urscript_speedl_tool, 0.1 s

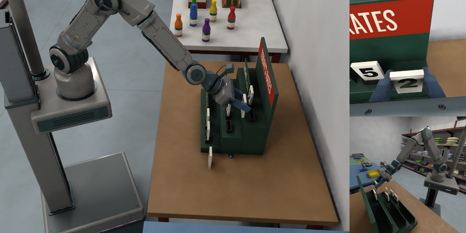R 250 801 935, 83 56 -4, -5 0 -100, 45. Base. Camera 1017, 0 68 73, 100 0 0

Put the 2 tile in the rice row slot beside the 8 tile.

speedl(in_tool([-0.141, -0.001, -0.017, 0.00, 0.00, 0.00]), a=5)
rq_move(164)
set_base([0.000, 0.000, 0.00])
